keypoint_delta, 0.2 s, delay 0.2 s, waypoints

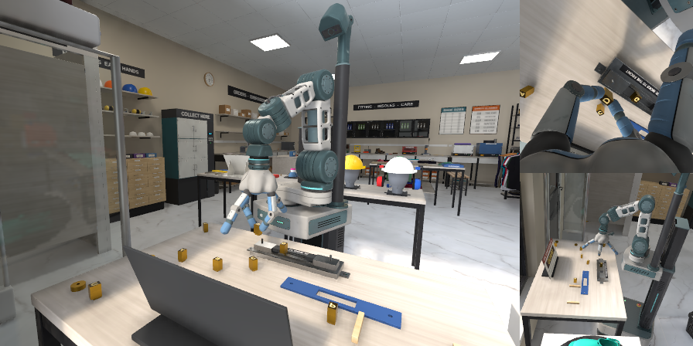R -3 231 677, -1 100 0, 76 0 -65, 15, tips 0 -17 156, 127 0 136, 0 17 157, -124 0 137. Base. Camera 324, 0 12 99, 100 -1 0

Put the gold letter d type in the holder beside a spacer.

R590500460527500497473500503t500506497i500500500m500489495r498500498 B500500500
